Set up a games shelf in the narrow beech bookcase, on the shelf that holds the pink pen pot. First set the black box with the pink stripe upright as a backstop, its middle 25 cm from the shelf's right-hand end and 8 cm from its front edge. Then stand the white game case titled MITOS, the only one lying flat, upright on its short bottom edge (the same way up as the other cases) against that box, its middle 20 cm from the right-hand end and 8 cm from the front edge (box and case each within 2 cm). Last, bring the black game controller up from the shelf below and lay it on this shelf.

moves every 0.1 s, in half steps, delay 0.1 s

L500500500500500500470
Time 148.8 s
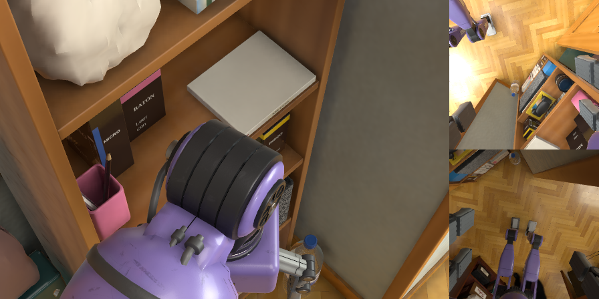C561 R587680362500600500600500497128e667633341 L500679311500600500400500503128e466658245

R506494492 L495514521504492492500e495514504
R511486477 L487536553508482480500e493524505
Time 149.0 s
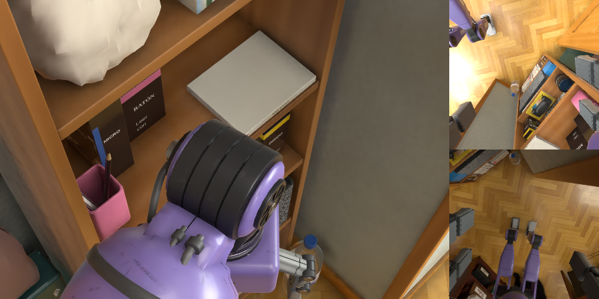C561 R587680362500600500600500497128e667633341 L500680311501600500400501502128e466658245

R514480468 L483544565509474471500
R519478464 L482542564513472470500
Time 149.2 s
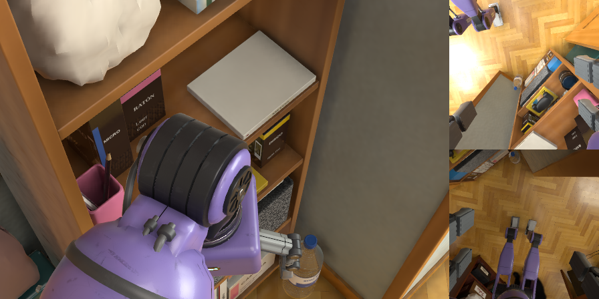C561 R589678359500600500600500497128e669632340 L498685318510599503401510494122e465660246

R522474459 L488534555513472472500e494530489
R522474459 L491528548514472474500e493536487
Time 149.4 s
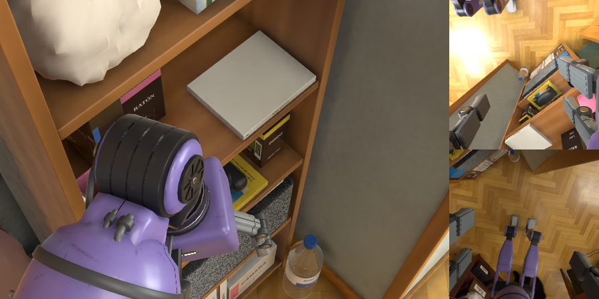C561 R591676354500600500600500497128e672631339 L497689325521597509404522484098e465662245

R519476464 L491526546516472473500
R518480466 L492524543515470471500
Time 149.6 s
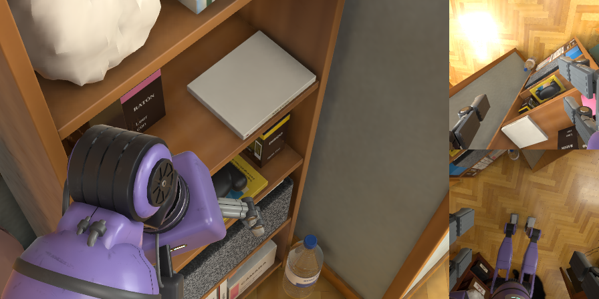C561 R593673350500600501600500497128e674629337 L496692330530594517409533475098e464666244

R513486476 L494522538513470472500
R505494490 L495520535513472472500
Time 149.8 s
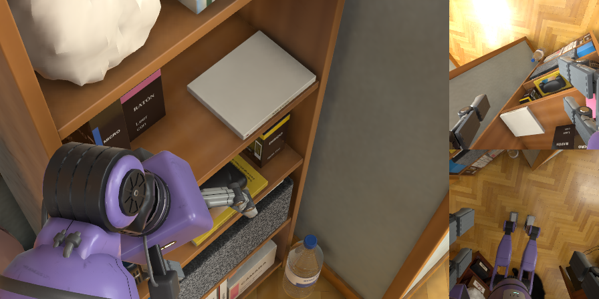C561 R595671346500600501600500497128e676628335 L495695335538589525417544467098e464668241

L494518536515472471500
L493516534515472471500
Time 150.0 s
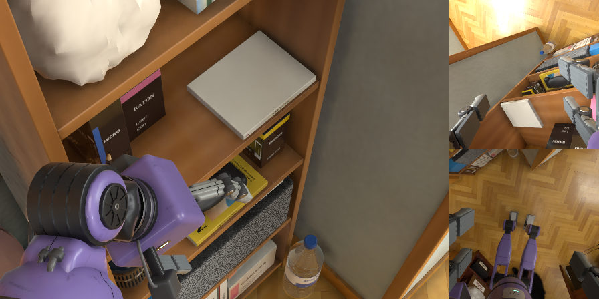C561 R595670346500600500600500497128e677628334 L494697339544583534426555462098e464670239

L495514529513470472500
L497514529513470472500
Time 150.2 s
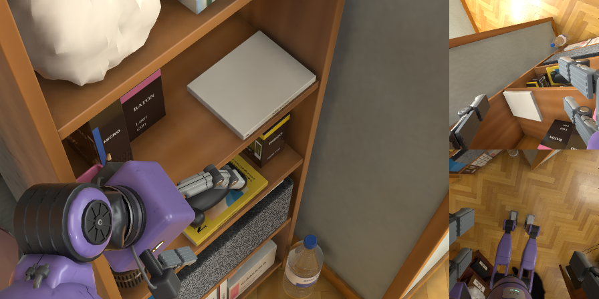C561 R595670346500600500600500497128e677628334 L494699343549576543437565457098e464673236

L497514529513472472500e507526466
L495514527513472472500e508528468
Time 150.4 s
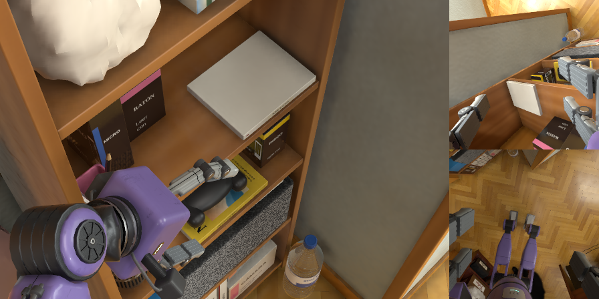C561 R595670346500600500600500497128e677628334 L493701346551568552449573454098e465677233

L495512527513470472500e508530470
L497512527515470471500e510530469
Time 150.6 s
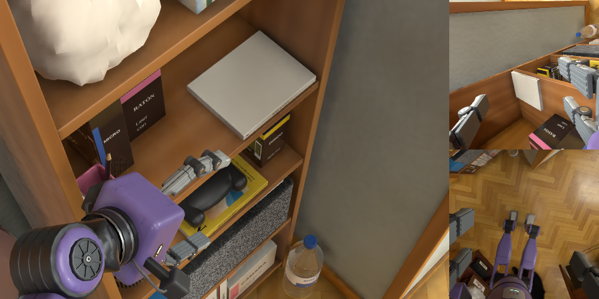C561 R595670346500600500600500497128e677628334 L493702349552560561463580453098e465679230

L498512524515472471500e511530471
L497510522513472472500e510532475
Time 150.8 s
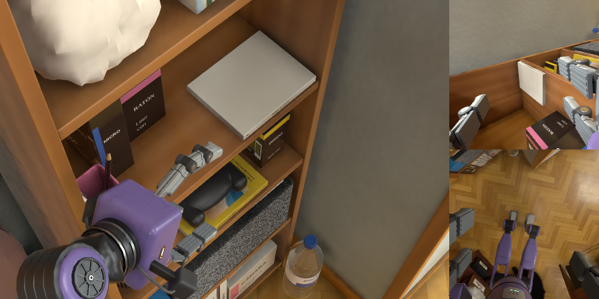C561 R595670346500600500600500497128e677628335 L492704352551551570477586454098e466683227

Re501494496 L496510525514470474500e509532478
L496510525514470474500
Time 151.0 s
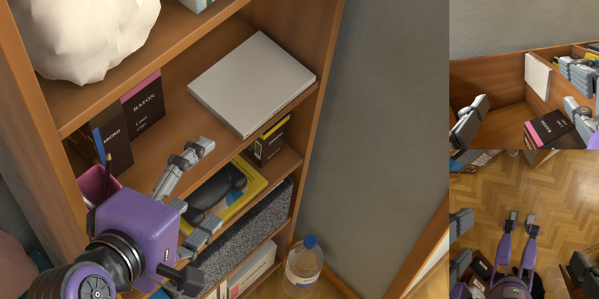C561 R595670346500600500600500497128e677628335 L492705355548542578491590457098e468686224

L495510523513472472500
L497510522513472472500
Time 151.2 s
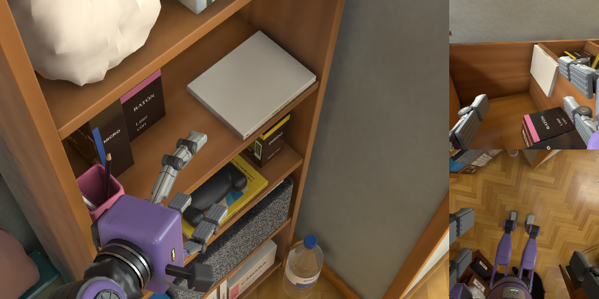C561 R595670346500600500600500497128e677627334 L492706358542533585505592462098e468690222

L497510522513470472500
L495510523513470472500
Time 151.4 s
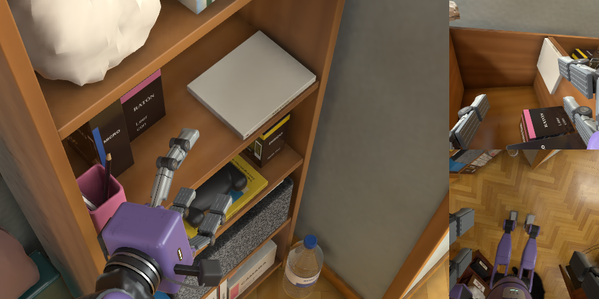C561 R595670346500600500600500497128e677627334 L491707361536524590519593468098e469693221

L495510523514470474500
L497512522512472475500
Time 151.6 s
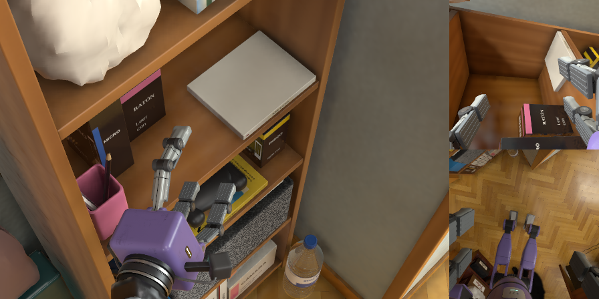C561 R595670346500600500600500497128e677627334 L491709363527515595532592476098e470694220

L497512522512472473500
L495512523513470472500
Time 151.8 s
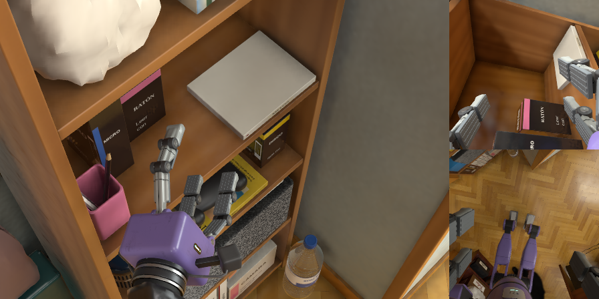C561 R595670346500600500600500497128e677627334 L490710366518508598544589484098e469694222

L496512525513470472500
L496512525512472473500e486522545
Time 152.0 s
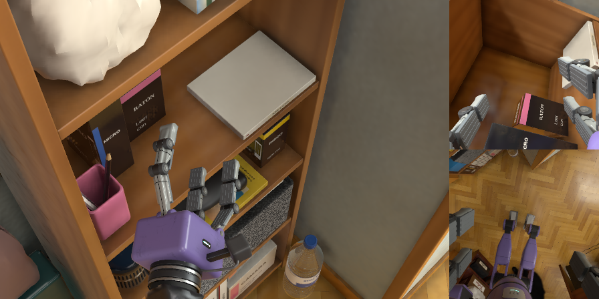C561 R595670346500600500600500497128e677627334 L490711369507501600554584495098e467695225

L495514523512472475500e488532551
L495514523512470475500e490544556
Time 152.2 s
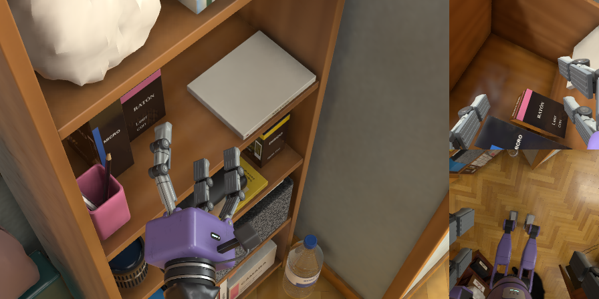C561 R595670346500600500600500497128e677627334 L489713371496496600563577506098e466697230

L496514525512470473500e490546563
L497514527512472473500e494550568
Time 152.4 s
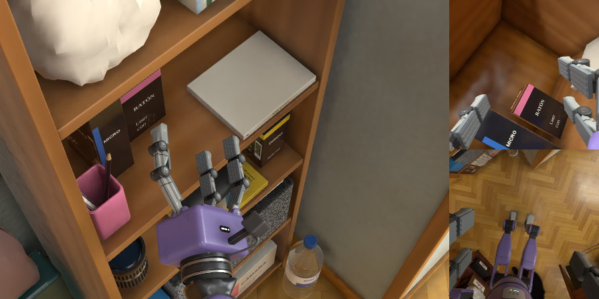C561 R595670346500600500600500497128e677627334 L489714374483492598569570517098e465702236

L495514527512472473500e502562571
L495514527512470473500e509572573
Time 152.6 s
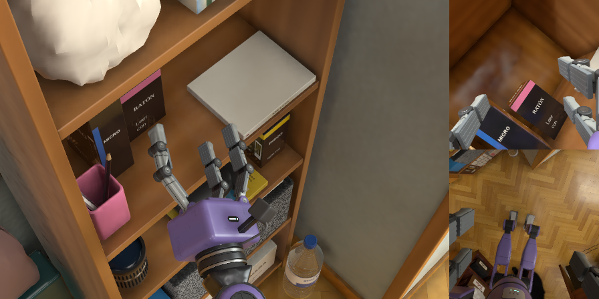C561 R595670346500600500600500497128e677627334 L488716377472490595574561528098e464708244

L495514527510470473500e524592570
L495516529510472473500e536602568
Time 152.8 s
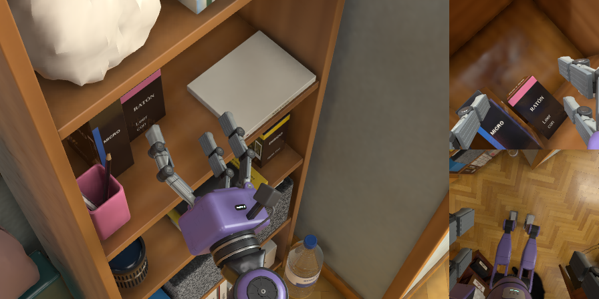C561 R595670346500600500600500497128e677627334 L488717380460489591576552540098e465717252

L497518529512472473500e543594574
L497518529512472473500
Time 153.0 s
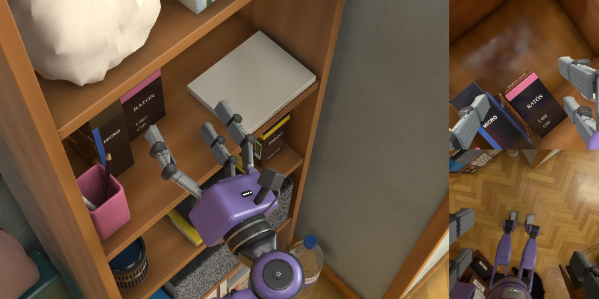C561 R595670346500600500600500497128e677627334 L487720383449490585576542550098e469728260

L496518531512472473500
L496520531510472473500
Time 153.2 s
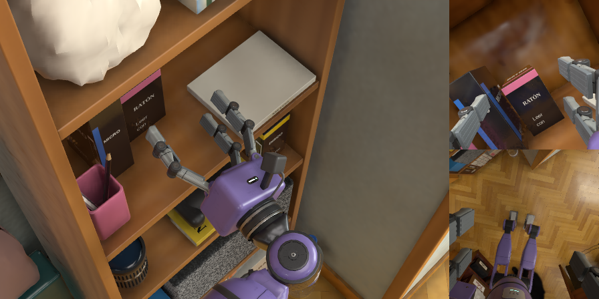C561 R595670346500600500600500497128e677627334 L487721387439492579573531560098e475738268

L498520530510472473500
L497520529512472473500
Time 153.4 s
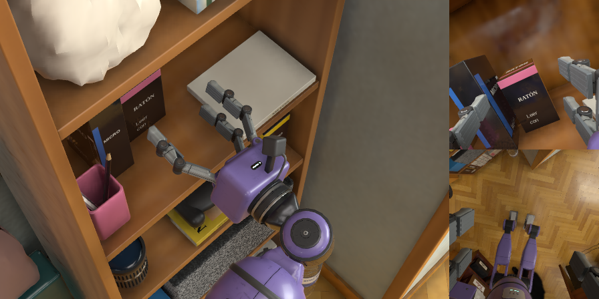C561 R595670346500600500600500497128e677627334 L486724390430496571569521569098e481746277

L497520529511470471500e563538577
L497520527509472471500
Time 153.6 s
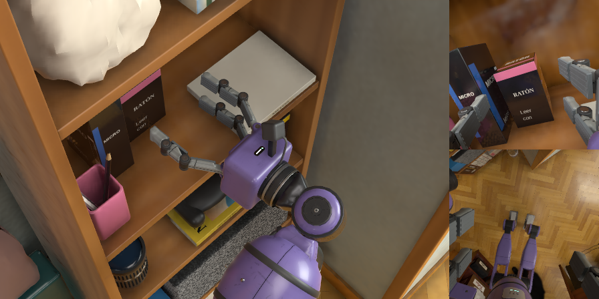C561 R595670346500600500600500497128e677627334 L486726393422501562562510578098e489752286

L498514520506480481500
L501506508503492490500
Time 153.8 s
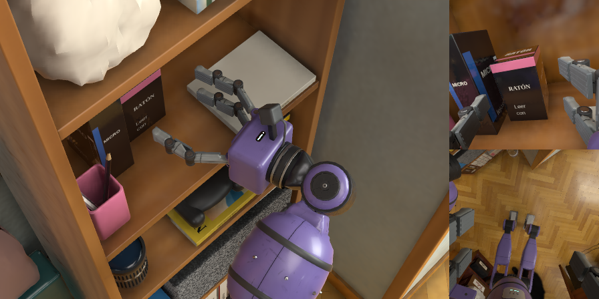C561 R595670346500600500600500497128e677627334 L485728396416507554555502584098e496755294

hold
L499498498500500500500
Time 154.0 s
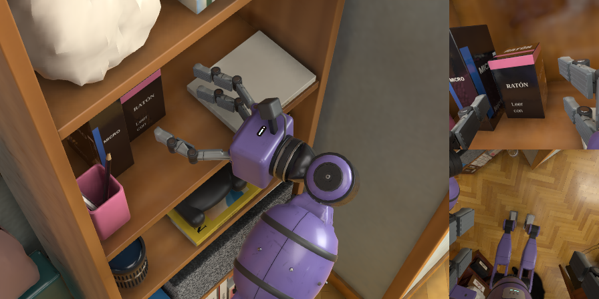C561 R595670346500600500600500497128e677627334 L486728397415509553553500585098e499756297

hold
L482508508
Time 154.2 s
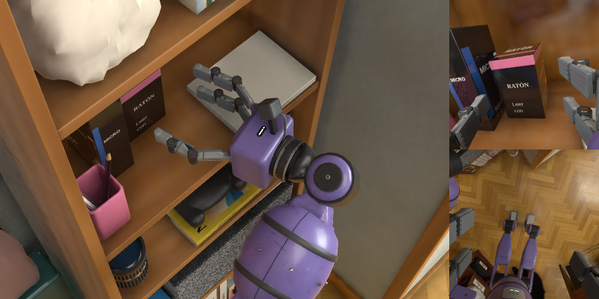C561 R595670346500600500600500497128e677627334 L486728397415509552553500585098e499756297

L453518518
L437518526e477486489
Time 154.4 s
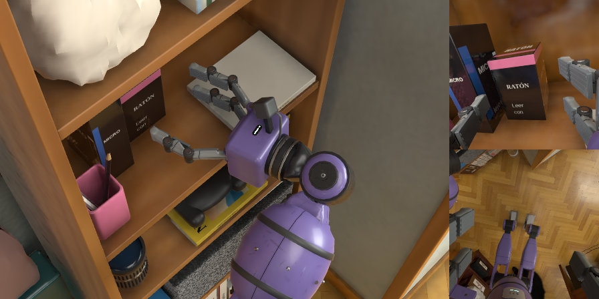C561 R595670346500600500600500497128e677627334 L482730398415509552553500585098e498756297

L433510534500502500500e475480500
L443502537e482480508
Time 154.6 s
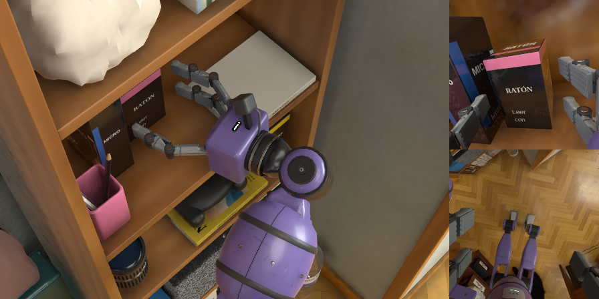C561 R595670346500600500600500497128e677627334 L475731401415509552553500585098e496754296

L458500538e491484516
L480498526500510500500e486488496
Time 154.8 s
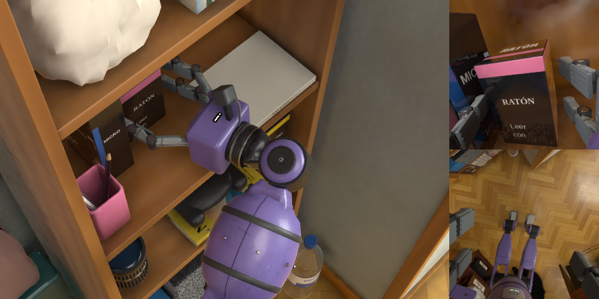C561 R595670346500600500600500497128e677627334 L469732406415509553553500585098e494752297

L501502508500524500500e472490463
L514500497500532500500e463488443
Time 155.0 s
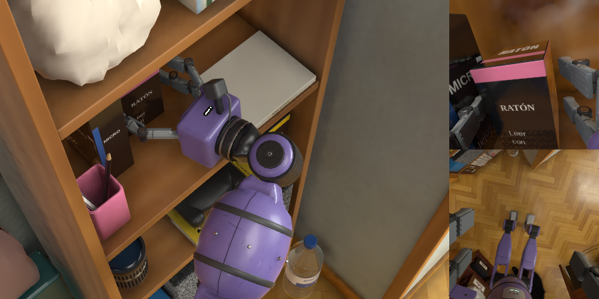C561 R595670346500600500600500497128e677627334 L468732408418509557557500582098e493751298

L515498495500534500500e462486441
L512500498500524500500e472488457
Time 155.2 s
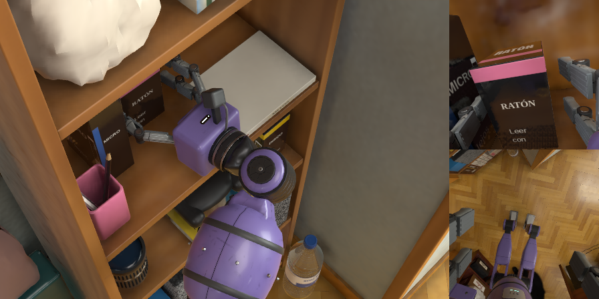C561 R595670346500600500600500497128e677627334 L469732407426509567567500574098e489750291

L506500500500510500500e487492481
hold
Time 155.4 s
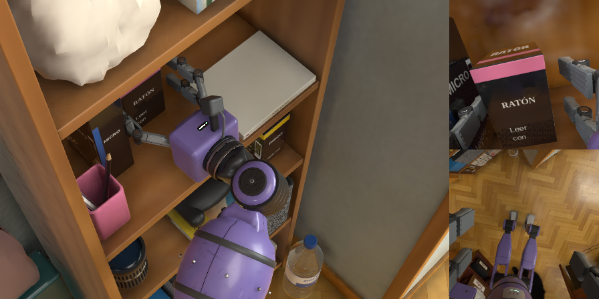C561 R595670346500600500600500497128e677627334 L470732407431509572572500569098e486748286

L500500500500500500478
hold
hold
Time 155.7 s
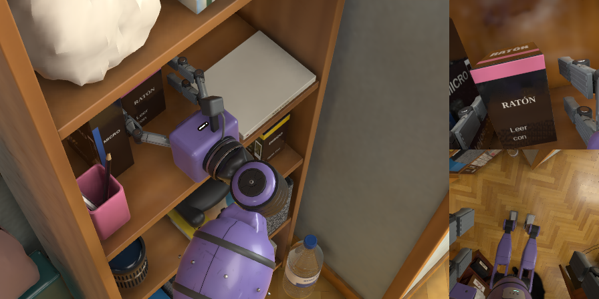C561 R595670346500600500600500497128e677627334 L471731407432509572573500569098e485748286

hold
hold
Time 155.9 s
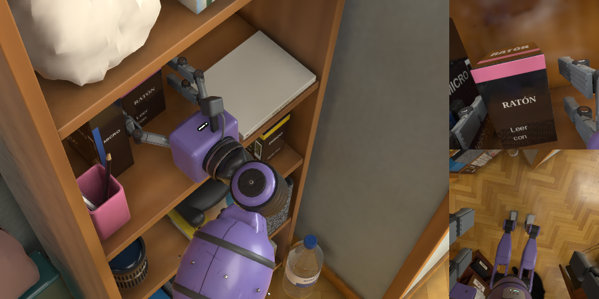C561 R595670346500600500600500497128e677627334 L470731407432509572573500569095e485748286

hold
hold
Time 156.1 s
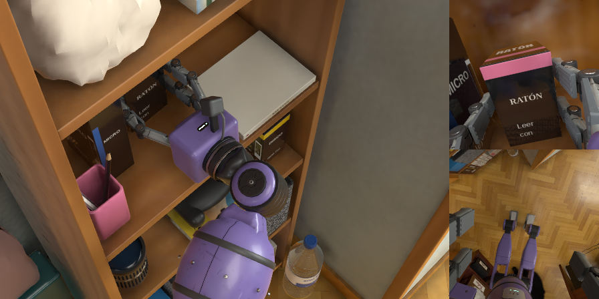C561 R595670346500600500600500497128e677627334 L470731407432509572573500569079e485748286

hold
L506486498500500500496
L514474491
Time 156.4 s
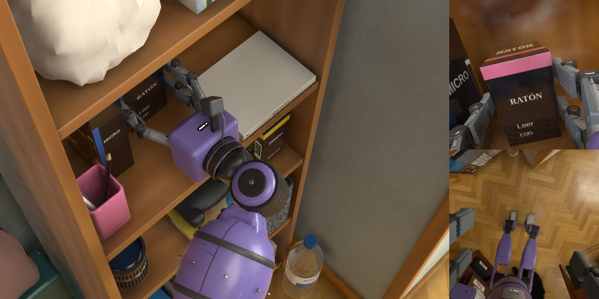C561 R595670346500600500600500497128e677627334 L470731407432509572573500569079e485748286

L539478467502502499500
L562494442503504501500e503514465
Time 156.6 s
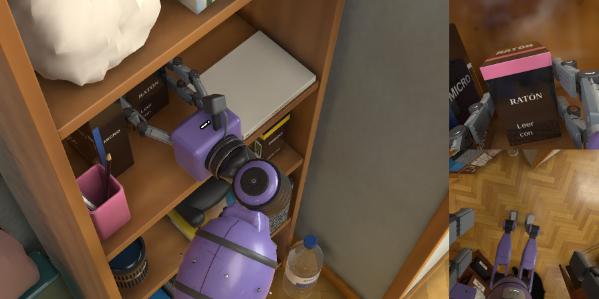C561 R595670346500600500600500497128e677627334 L472729406432509572573500569079e485748286

L573500430501504502500e505518460
L568504434500504500500e509520465
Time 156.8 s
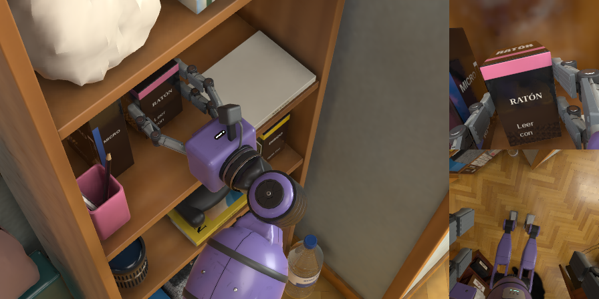C561 R595670346500600500600500497128e677627334 L479728400433509574574500567078e485749282

L541514460
L515520488501500502500
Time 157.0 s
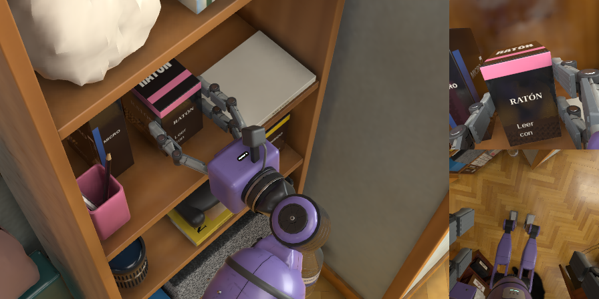C561 R595670346500600500600500497128e677627334 L487729392434509575575500566078e486751278

L502516499
hold
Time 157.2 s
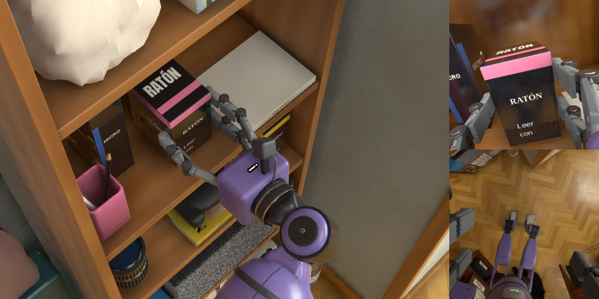C561 R595670346500600500600500497128e677627334 L489731391434509575575500566078e487753277

L500500500
hold
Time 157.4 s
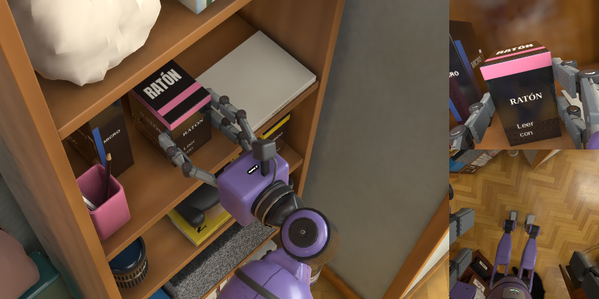C561 R595670346500600500600500497128e677627334 L489731391434509575575500566078e488753276

L500500500500500500513
hold
hold
